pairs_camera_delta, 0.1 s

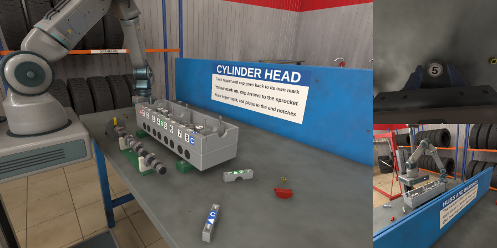R -194 -22 1024, 2 94 35, 70 -26 66, 52. Base. Camera 1156, -1 -94 -34

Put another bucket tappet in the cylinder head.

position x=+0 y=+0 z=+0 grip=-40 | base forward=+0 left=+0 turn_left=+0.0
